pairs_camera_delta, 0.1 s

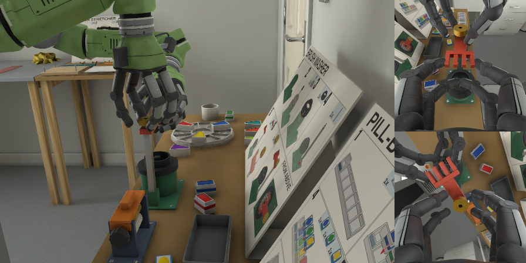R -93 -23 713, 6 94 34, 80 16 -58, 37, tips 18 -26 147, 18 26 147, -18 26 146, -18 -26 147. L -82 -17 799, -8 76 -64, -99 1 14, 43, tips 18 28 147, 18 -31 147, -18 -7 140, -18 6 140. Base. Camera 1197, -5 -94 -34

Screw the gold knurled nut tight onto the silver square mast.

R: position x=+0 y=+0 z=-1 rotation rx=-1.5 ry=-26.8 rz=-9.6 grip=-1 thumb thumb_x=+0 thumb_y=+0 thumb_z=+0 index index_x=+0 index_y=+0 index_z=+0 middle middle_x=+0 middle_y=+0 middle_z=+0 ring ring_x=+0 ring_y=+0 ring_z=+0 | L: position x=+0 y=+0 z=+0 grip=-15 thumb thumb_x=+0 thumb_y=-20 thumb_z=-6 index index_x=+0 index_y=+29 index_z=-9 middle middle_x=+0 middle_y=+3 middle_z=-1 ring ring_x=+0 ring_y=-3 ring_z=-1 | base forward=+0 left=+0 turn_left=+0.0
